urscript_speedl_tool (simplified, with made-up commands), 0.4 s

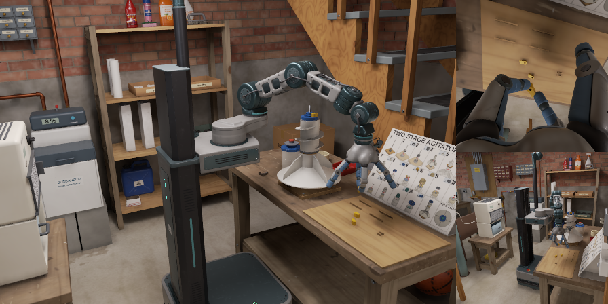R 445 567 1282, 1 100 0, -15 0 -99, 17, tips 0 -18 157, 107 0 150, 0 18 156, -107 0 150. Base. Camera 712, -1 31 95, 100 5 0

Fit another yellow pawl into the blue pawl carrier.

speedl(in_tool([-0.095, -0.137, -0.163, 0.00, 0.01, -0.47]), a=5)
rq_move(253)
set_thumb([0.000, 0.004, -0.003])
set_index([-0.016, 0.000, 0.009])
set_middle([0.000, -0.011, -0.005])
set_ring([0.016, 0.000, 0.009])
set_base([0.000, 0.000, 0.000])
